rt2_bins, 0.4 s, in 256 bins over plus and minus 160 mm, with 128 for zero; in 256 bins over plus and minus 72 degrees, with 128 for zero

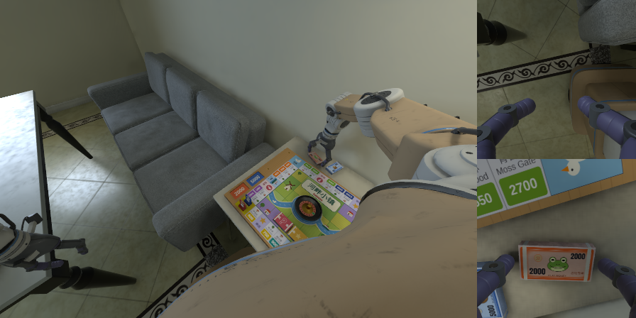R 343 -639 20, 0 -1 -100, 99 -14 0, 87, tips 0 -52 146, 0 51 147. L 383 348 107, 0 0 -100, 1 -100 0, 43, tips 0 30 146, 0 -30 147. Base. Camera 86 -39 640, 55 -31 -78, -49 -87 0

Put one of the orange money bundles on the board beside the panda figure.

0 128 128 128 128 128 128 111 128 133 128 128 121 128 128 128 128 128 128 128 167 128 128 128 128 128 128 128 128 128
